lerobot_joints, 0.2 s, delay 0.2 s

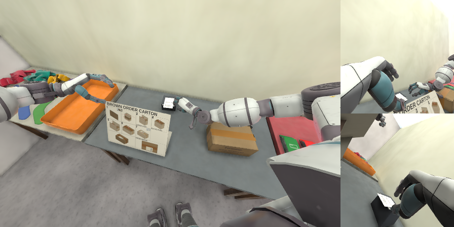R joints 75 60 -111 108 120 41 -53, 663 -214 133, 66 21 -72, 61 40 68, 25, tips 21 35 154, 30 81 155, 6 80 155. L joints 107 63 -120 98 10 42 105, 630 186 378, -19 -76 -62, -65 58 -50, 70, tips 21 -13 153, 30 -103 154, 6 -103 155. Torso joints 557. Base. Head -14 52. Camera 116 -19 771, 60 -15 -78, -25 -97 0
{"right_j1.pos": 74.7, "right_j2.pos": 60.4, "right_j3.pos": -111.5, "right_j4.pos": 107.6, "right_j5.pos": 120.0, "right_j6.pos": 40.7, "right_j7.pos": -53.4, "right_grip.pos": 21, "right_thumb_x.pos": 21.3, "right_thumb_y.pos": 35.3, "right_thumb_z.pos": 153.7, "right_index_x.pos": 29.8, "right_index_y.pos": 80.6, "right_index_z.pos": 154.6, "right_middle_x.pos": 5.8, "right_middle_y.pos": 80.3, "right_middle_z.pos": 154.5, "left_j1.pos": 107.1, "left_j2.pos": 63.0, "left_j3.pos": -120.4, "left_j4.pos": 98.0, "left_j5.pos": 9.9, "left_j6.pos": 41.8, "left_j7.pos": 105.0, "left_grip.pos": 59, "left_thumb_x.pos": 21.0, "left_thumb_y.pos": -12.7, "left_thumb_z.pos": 153.1, "left_index_x.pos": 29.9, "left_index_y.pos": -103.0, "left_index_z.pos": 154.4, "left_middle_x.pos": 5.6, "left_middle_y.pos": -103.2, "left_middle_z.pos": 154.7, "t1.pos": 557.4, "forward.pos": 0.0, "left.pos": 0.0, "turn_left.pos": 0.0, "pan.pos": -14.4, "tilt.pos": 51.7}

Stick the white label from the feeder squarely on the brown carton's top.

{"right_j1.pos": 68.8, "right_j2.pos": 56.4, "right_j3.pos": -108.5, "right_j4.pos": 103.9, "right_j5.pos": 111.8, "right_j6.pos": 49.9, "right_j7.pos": -41.0, "right_grip.pos": 20, "right_thumb_x.pos": 21.2, "right_thumb_y.pos": 35.3, "right_thumb_z.pos": 153.7, "right_index_x.pos": 29.8, "right_index_y.pos": 80.7, "right_index_z.pos": 154.6, "right_middle_x.pos": 6.1, "right_middle_y.pos": 79.9, "right_middle_z.pos": 154.6, "left_j1.pos": 107.0, "left_j2.pos": 63.0, "left_j3.pos": -120.4, "left_j4.pos": 98.1, "left_j5.pos": 9.9, "left_j6.pos": 41.7, "left_j7.pos": 104.9, "left_grip.pos": 59, "left_thumb_x.pos": 20.7, "left_thumb_y.pos": -12.3, "left_thumb_z.pos": 153.2, "left_index_x.pos": 29.9, "left_index_y.pos": -102.7, "left_index_z.pos": 154.5, "left_middle_x.pos": 5.6, "left_middle_y.pos": -103.0, "left_middle_z.pos": 154.7, "t1.pos": 557.7, "forward.pos": 0.0, "left.pos": -0.1, "turn_left.pos": 0.0, "pan.pos": -14.5, "tilt.pos": 51.7}
